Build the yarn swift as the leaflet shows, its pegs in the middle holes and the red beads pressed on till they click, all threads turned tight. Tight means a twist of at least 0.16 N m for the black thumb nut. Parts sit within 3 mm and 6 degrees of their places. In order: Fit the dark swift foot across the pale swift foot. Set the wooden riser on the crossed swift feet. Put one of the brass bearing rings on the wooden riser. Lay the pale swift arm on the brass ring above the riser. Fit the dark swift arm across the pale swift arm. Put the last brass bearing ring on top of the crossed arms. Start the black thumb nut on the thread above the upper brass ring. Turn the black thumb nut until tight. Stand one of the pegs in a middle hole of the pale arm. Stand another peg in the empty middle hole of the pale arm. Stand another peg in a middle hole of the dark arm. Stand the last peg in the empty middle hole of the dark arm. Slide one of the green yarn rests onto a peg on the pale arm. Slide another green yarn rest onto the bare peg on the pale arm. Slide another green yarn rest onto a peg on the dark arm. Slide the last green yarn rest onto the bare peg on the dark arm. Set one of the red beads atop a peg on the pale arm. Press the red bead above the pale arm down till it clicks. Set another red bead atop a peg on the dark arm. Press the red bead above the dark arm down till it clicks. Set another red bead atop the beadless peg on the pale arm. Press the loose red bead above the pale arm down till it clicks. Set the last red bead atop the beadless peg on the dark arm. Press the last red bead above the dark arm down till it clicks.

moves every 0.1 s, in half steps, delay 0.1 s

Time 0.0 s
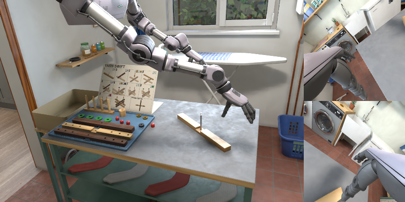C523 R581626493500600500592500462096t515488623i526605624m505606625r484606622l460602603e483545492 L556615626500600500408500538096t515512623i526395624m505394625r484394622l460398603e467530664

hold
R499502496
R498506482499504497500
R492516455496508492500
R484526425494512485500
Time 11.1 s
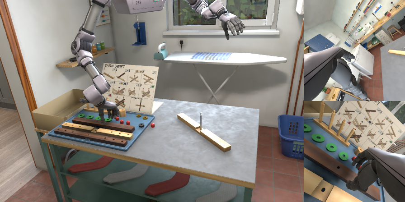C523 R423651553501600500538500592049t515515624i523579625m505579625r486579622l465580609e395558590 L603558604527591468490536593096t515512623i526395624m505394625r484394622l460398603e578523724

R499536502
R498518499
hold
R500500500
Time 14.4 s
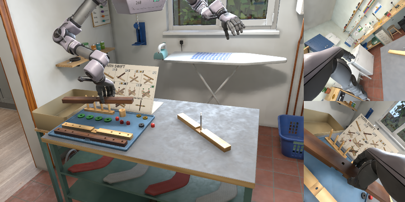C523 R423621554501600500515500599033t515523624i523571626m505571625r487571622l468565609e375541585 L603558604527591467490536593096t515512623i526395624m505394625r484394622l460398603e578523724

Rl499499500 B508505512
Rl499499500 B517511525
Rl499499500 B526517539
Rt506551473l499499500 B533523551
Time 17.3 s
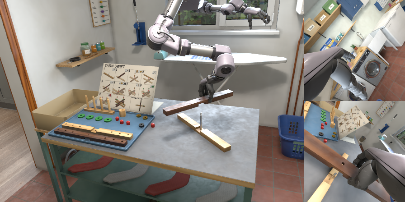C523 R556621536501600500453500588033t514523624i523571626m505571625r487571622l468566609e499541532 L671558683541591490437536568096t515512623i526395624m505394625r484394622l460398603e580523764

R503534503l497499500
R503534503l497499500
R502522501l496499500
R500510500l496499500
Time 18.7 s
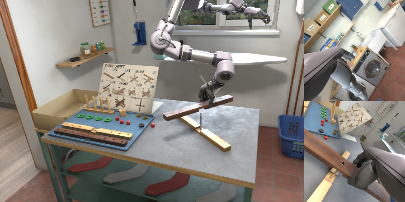C523 R557629536501600500453500588033t515523624i523571626m505571625r487571622l468565609e502548539 L671558683541591490437536568096t515512623i526395624m505394625r484394622l460398603e580523764

R506522496l496500500
R508528496499498502500l495500500
R506528496499498502500l495500500
R503522497l495500500
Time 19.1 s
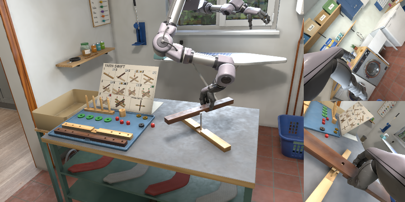C523 R558633536500600501452500588033t515523624i523571626m505571625r487571622l468566608e505552542 L671558683541591490437536568096t515512623i526395624m505394625r484394622l460398603e580523764

R500518500l495499501
R500516500l495499501
R500516500l495499500
R500510500l495499500
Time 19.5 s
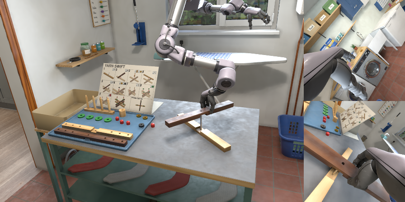C523 R558637536500600501452499588033t515523624i523571626m505571625r487571622l468566609e508555545 L671558683541591490437536568096t515512623i526395624m505394625r484394622l460398603e580523764

Rl495499500
Rl495500500
Rl495500500
Rl495500500
R500504500l495500500
R500508500l495500501
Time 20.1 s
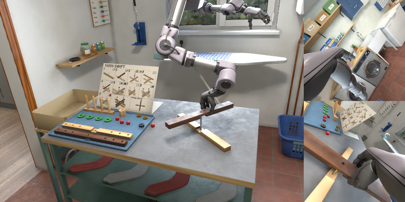C523 R558638536500600501452500588033t515523624i523571626m505571625r487571622l468566608e508556546 L671558683541591490437536568096t515512623i526395624m505394625r484394622l460398603e580523764

R500512500m500482493l495500501
R501510498l495499500
R500508500l495499500
Rl494499500
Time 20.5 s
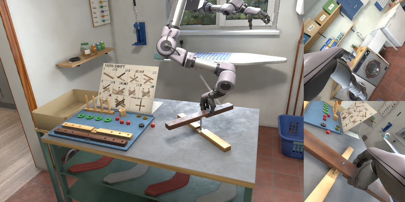C523 R558641536500600501452500588033t515523624i523571626m505571625r487571622l468566609e510557548 L671558683541591490437536568096t515512623i526395624m505394625r484394622l460398603e580523764

R500500500l494500500
Rl494500500
Rl494500500
R500512500l494500501
R500530500l494500501
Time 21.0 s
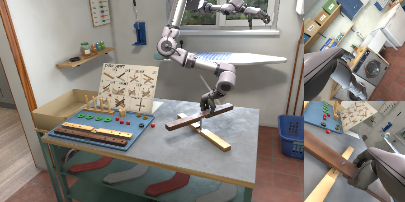C523 R558641536500600501452500588033t515523624i523571626m505571625r487571622l468566608e510557548 L671558683541591490437536568096t515512623i526395624m505394625r484394622l460398603e580523764

R500544500l494499500
R500546500i498470488l494499500
R500544500l494499500
R500542500l494499500
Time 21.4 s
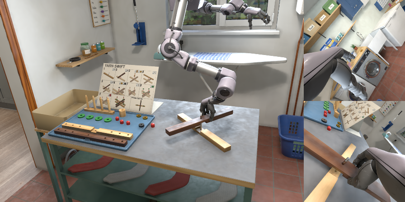C523 R558649536500600501452499588033t515523624i523571626m505571625r487571622l468566608e515561551 L671558683541591490437536568096t515512623i526395624m505394625r484394622l460398603e580523764

R500534500l494500500
R500524500l494500500
R501514498l494500501
Rl494500501
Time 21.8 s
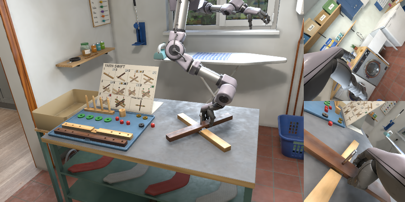C523 R558657536500600501452499588033t515523624i523571626m505571625r487571622l468566608e521563554 L671558683541591490437536568096t515512623i526395624m505394625r484394622l460398603e580523764

Rl494500501
R500498500r500491497l494499500
Rl494499500
R500502500500498500500l494499500
R502506501r500492498l493500500
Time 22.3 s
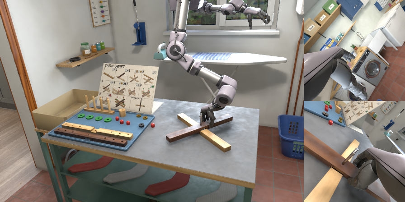C523 R558658536500600501452500588033t515523624i523571625m505571625r487571622l468566609e521563554 L671558683541591490437536568096t515512623i526395624m505394625r484394622l460398603e580523764

R502508501l493500500
R503504499499504502500l493500500
R501502498l493500501
R498502499500498500500l493500501
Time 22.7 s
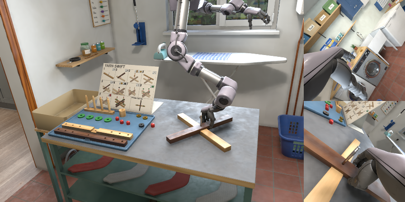C523 R558659536500600501452500588033t515523624i523571625m505571625r487571622l468566608e523564554 L671558683541591490437536568096t515512623i526395624m505394625r484394622l460398603e580523764

R496502499500498500500l493500500
R499502497500502500500l493499500
R501506498l493499500
R500512500l493500500
